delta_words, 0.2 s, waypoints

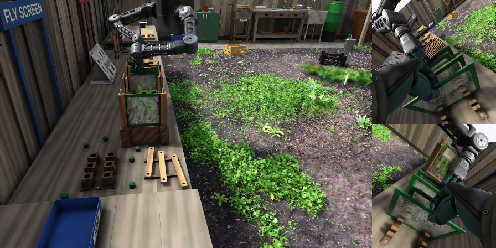R -330 574 1978, 0 100 -6, 14 -6 -99, 14, tips 15 31 124, 23 61 125, 6 60 125, -10 40 66. L -315 576 1846, -2 100 8, 14 8 -99, 13, tips 15 -31 124, 24 -60 125, 7 -57 125, -10 -40 66. Base. Camera 1481, 1 47 88, 100 -2 0

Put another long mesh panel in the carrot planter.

R tipaway 0 close 7t500504500i500496500m500496500r500500499 L left 1 up 1 tipaway 0 close 7t500496500i500504500m500505500r500500500
